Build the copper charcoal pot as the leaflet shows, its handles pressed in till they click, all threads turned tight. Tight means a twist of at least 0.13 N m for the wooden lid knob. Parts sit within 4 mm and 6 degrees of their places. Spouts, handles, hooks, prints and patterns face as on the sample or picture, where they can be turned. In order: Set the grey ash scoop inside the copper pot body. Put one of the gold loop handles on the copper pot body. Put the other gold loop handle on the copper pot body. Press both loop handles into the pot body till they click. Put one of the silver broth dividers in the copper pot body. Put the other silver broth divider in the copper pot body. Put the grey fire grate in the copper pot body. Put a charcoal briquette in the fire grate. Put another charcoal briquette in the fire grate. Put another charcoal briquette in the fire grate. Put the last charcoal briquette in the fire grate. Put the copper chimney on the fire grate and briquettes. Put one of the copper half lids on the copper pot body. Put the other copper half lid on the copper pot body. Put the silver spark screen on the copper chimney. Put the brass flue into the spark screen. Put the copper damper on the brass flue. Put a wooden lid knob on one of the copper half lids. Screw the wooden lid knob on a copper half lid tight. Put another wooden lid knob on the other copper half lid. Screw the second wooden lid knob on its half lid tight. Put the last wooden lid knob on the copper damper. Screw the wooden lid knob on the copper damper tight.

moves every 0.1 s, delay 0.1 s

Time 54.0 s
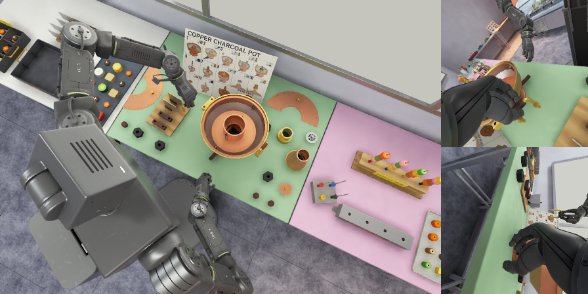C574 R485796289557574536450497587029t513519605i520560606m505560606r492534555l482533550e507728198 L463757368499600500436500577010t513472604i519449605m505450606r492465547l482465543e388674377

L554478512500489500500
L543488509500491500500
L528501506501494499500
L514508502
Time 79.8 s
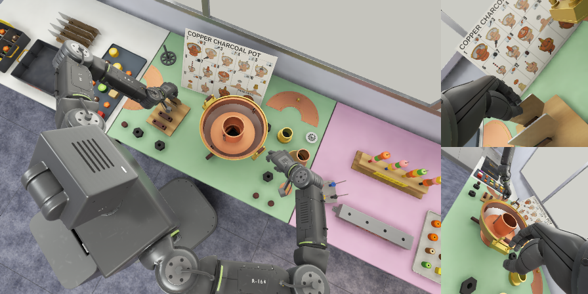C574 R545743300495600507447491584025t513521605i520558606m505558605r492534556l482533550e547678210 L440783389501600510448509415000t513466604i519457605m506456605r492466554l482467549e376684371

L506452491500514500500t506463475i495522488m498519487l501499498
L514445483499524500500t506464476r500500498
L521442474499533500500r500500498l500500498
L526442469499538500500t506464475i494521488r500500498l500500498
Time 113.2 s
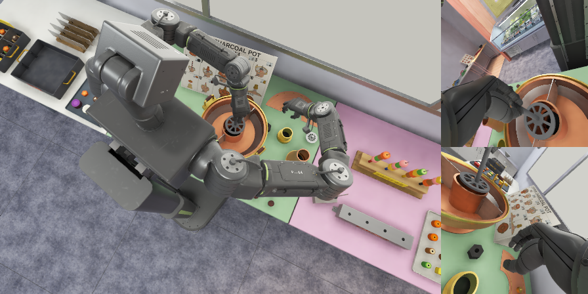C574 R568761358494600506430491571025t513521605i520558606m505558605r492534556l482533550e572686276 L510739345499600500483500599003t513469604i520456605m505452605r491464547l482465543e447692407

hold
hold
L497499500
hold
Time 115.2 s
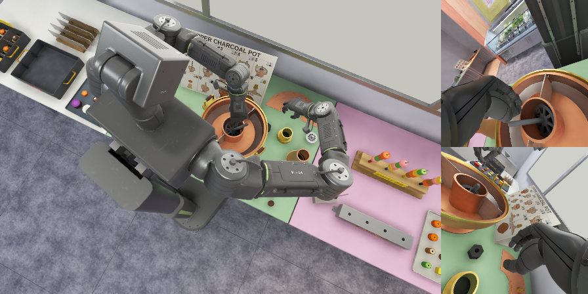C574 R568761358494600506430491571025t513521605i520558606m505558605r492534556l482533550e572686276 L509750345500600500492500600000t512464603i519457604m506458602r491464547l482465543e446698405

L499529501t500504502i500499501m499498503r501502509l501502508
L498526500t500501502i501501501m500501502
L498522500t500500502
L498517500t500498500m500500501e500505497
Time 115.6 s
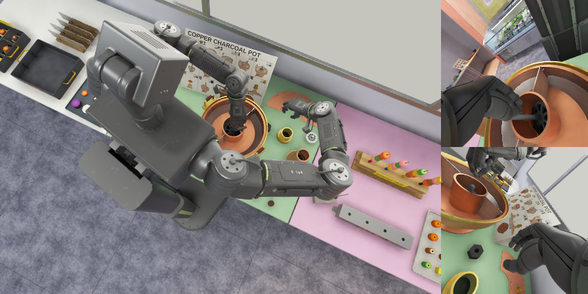C574 R568761358494600506430491571025t513521605i520558606m505558605r492534556l482533550e572686276 L509759345500600500492500600000t513466605i520457606m506457605r492466555l482467550e446702402

L499513500t501493498i499504499m499504499r499500500l500500499
Lt501489496i498506498m499506497r500500498l500500498
Lt501486494i497507497m499508496
Lt500496499i499502499m500502499r500500498l501500498
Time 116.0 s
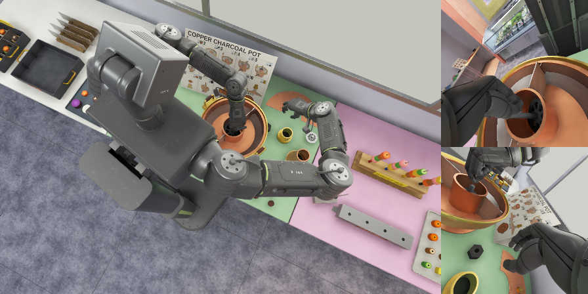C574 R568761358494600506430491571025t513521605i520558606m505558605r492534556l482533550e572686276 L509763345500600500492500600000t513464604i520459605m505459605r492466554l482467549e446703402

Lr500500498l500500498
hold
L501494499501497502500t500499499i500500499m500499499l500500499
L505487498503494505500t500507500i501492501m500491500r500500501l500500501
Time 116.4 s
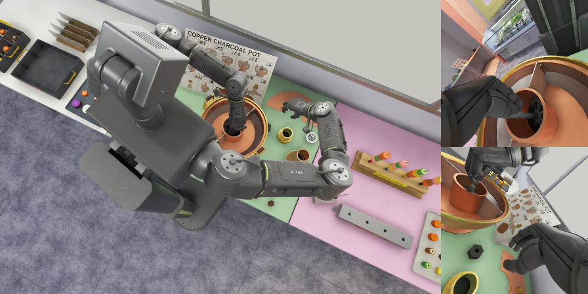C574 R568761358494600506430491571025t513521605i520558606m505558605r492534556l482533550e572686276 L509763345500600500491499600000t513464604i520458605m505458605r492466552l482467547e446703402

L510483497505489509500t500514500i501486501m500485500r500500502l500501502
L513483497506486512500t500515500i501485500m500485500
L516487496507484514500t500511500i499490499m500490500r500500502l500500501
L517492496507484514500l500500501
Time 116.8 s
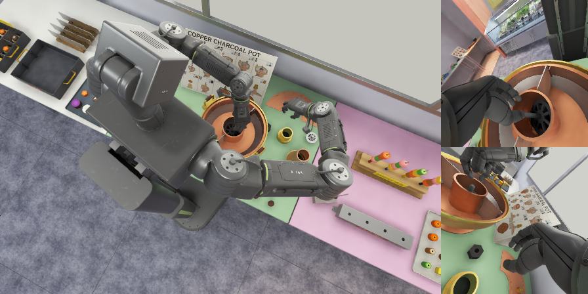C574 R568761358494600506430491571025t513521605i520558606m505558605r492534556l482533550e572686276 L512758344489599505480493598021t513477604i521444606m505444605r492466554l482468549e450700401

L518496495508484514500i499498500
L518498495508484514500
L519499495508484514500r500500501
L519499496507484513500e529488481
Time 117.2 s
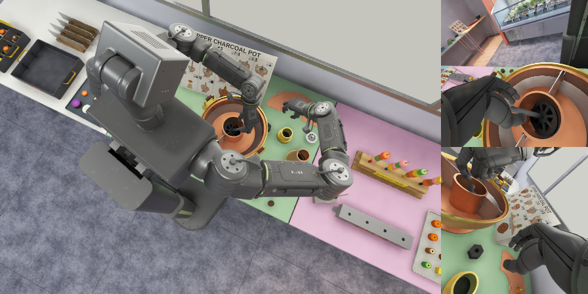C574 R568761358494600506430491571025t513521605i520558606m505558605r492534556l482533550e572686276 L519757343469595510463479591027t513481604i520441605m505441605r492466555l482468550e462697395

L517502497507484512500e527489481
L513506497507486511500e522492482
L506510499505490508500e514499486
L498514500503494505500
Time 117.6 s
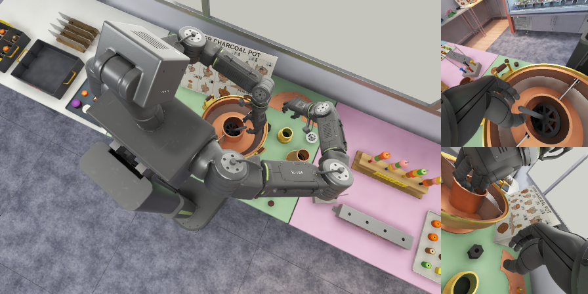C574 R568761358494600506430491571025t513521605i520558606m505558605r492534556l482533550e572686276 L524758342455589511453466582027t513481604i520441605m505441605r492466556l482468550e470694389

L493515501
L490515501
L492511501e494510499
hold
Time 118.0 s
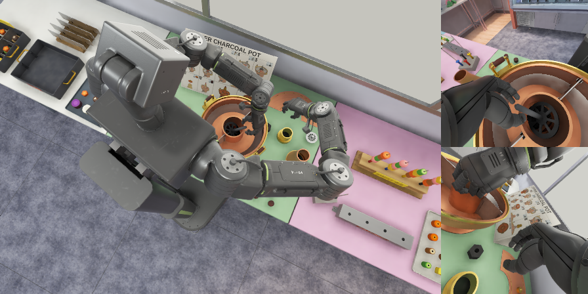C574 R568761358494600506430491571025t513521605i520558606m505558605r492534556l482533550e572686276 L522762342453588510452465580027t513481604i520441605m505441605r492466556l482468550e469696389

L497502500
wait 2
Lt500499500i500501500m500501500
Lt500495500i500505500m500505500
hold
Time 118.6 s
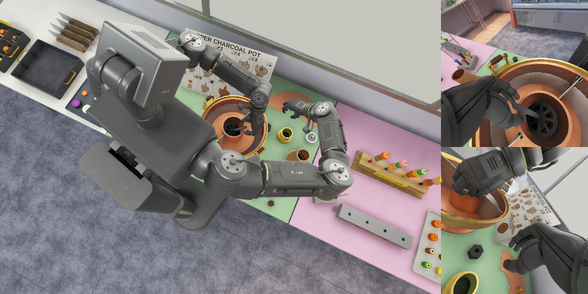C574 R568761358494600506430491571025t513521605i520558606m505558605r492534556l482533550e572686276 L521764343453588510452465580027t513481604i520441605m505441605r492466556l482468550e468698389

Lt500495500i500505500m500505500
Lt500496500i500505500m500505500
Lt500496500i500505500m500505500
Lt500496500i500505500m500505500
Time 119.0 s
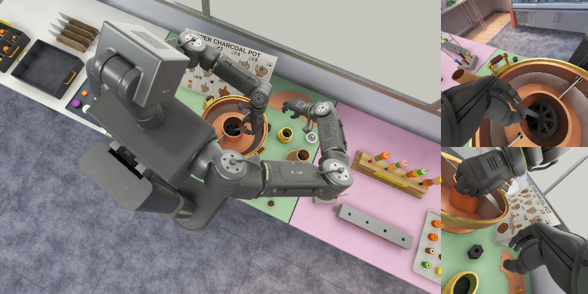C574 R568761358494600506430491571025t513521605i520558606m505558605r492534556l482533550e572686276 L521764343453588510452465580015t513475604i520447605m505447605r492466556l482468550e468698389

Lt500496500i500506500m500505500
Lt500496500i500506500m500505500
Lt500501500i500506500m500503500
Lt500495499i499502499m500501499
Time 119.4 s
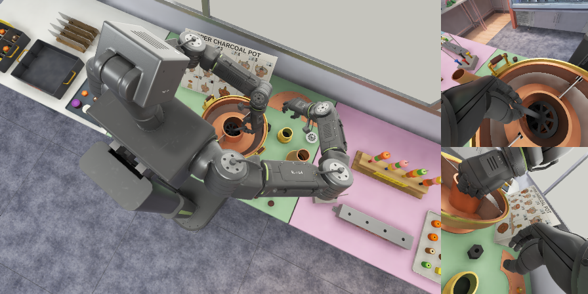C574 R568761358494600506430491571025t513521605i520558606m505558605r492534556l482533550e572686276 L521764343453588510452465580007t513472605i520453606m505452606r492466556l482468550e468698389

Lt501489497i499503498m500503498r500500498l501499499
Lt502485495i499503497m500504497l501500498
Lt502490496i499503498m500504498r500500497
Ll500500498
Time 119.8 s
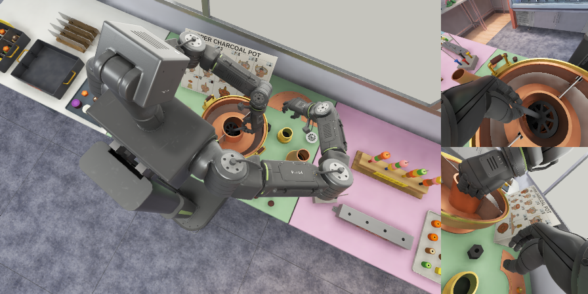C574 R568761358494600506430491571025t513521605i520558606m505558605r492534556l482533550e572686276 L521764343453588510452465580005t512470605i520454605m505453605r492466554l482467549e468698389

Lt501492497i499505498r500500498l500500498
L499498500t501491497r500500498
L498495500500500499500m499505497r500500498l501499498
L498492500499500498500r500500498
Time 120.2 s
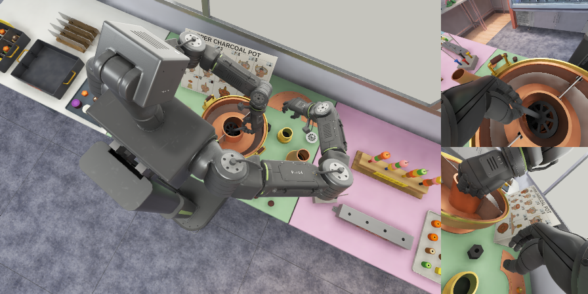C574 R568761358494600506430491571025t513521605i520558606m505558605r492534556l482533550e572686276 L521764343453588510452465580005t513470604i520454605m506452605r492466551l482467546e468698389

L496489500499500495500t501490497r500500498l500500498
L494488501498500492500m500505498r500500498l500500498
L491487501497500488500
L488488502496500485500t501489496i498505498r499499498l500499499
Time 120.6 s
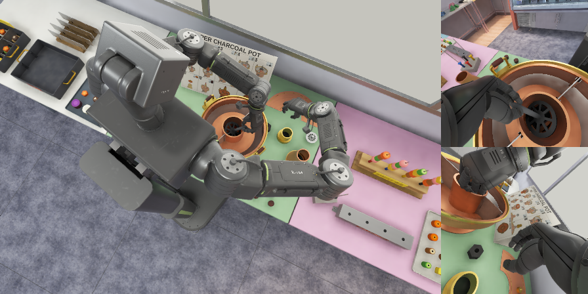C574 R568761358494600506430491571025t513521605i520558606m505558605r492534556l482533550e572686276 L521761343458590509450469581004t513470604i520454605m505453605r492467549l482467544e464697393

L484491503496500482500t501488496i498506498m500506497
L481495504495500480500
L479498504495500479500r500499499l500499500
L478501504495500479500
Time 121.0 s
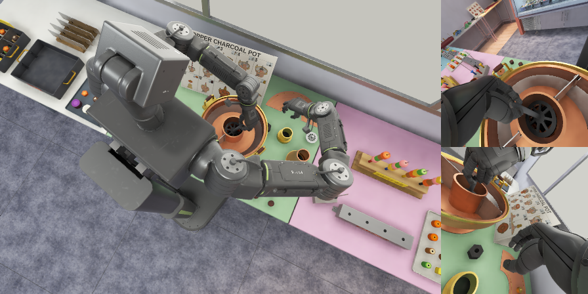C574 R568761358494600506430491571025t513521605i520558606m505558605r492534556l482533550e572686276 L517759344478597505445483582004t513470604i520454605m505453605r491466548l482466543e452698402

L479502504495500481500
L481503503496500483500
L485503502497500487500
L489503502498500491500
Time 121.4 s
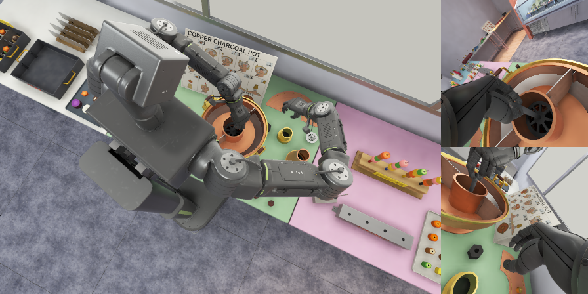C574 R568761358494600506430491571025t513521605i520558606m505558605r492534556l482533550e572686276 L511760345499600500443500582004t513470604i520454605m505453605r492465547l482465543e438702406

L493502501498500495500
hold
hold
hold
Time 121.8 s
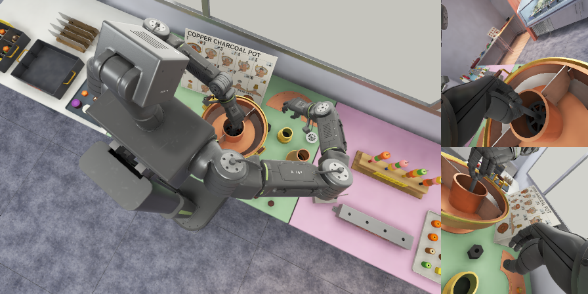C574 R568761358494600506430491571025t513521605i520558606m505558605r492534556l482533550e572686276 L509760345506600498443505582004t513470604i520454605m505453605r492465547l482465543e435703406

L499502500500496500500
L499505500500493501500
L499507500500491501500
L500506500500491501500
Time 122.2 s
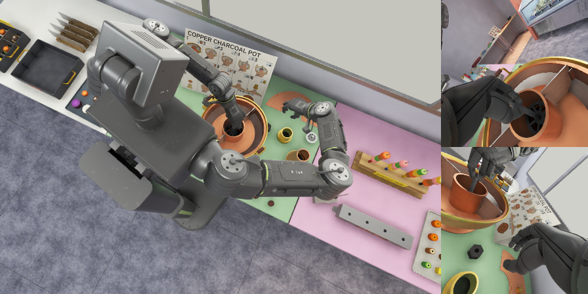C574 R568761358494600506430491571025t513521605i520558606m505558605r492534556l482533550e572686276 L509762345505600498439505579004t513470604i520454605m505453605r492465547l482465543e434704406

L499504499
hold
hold
hold
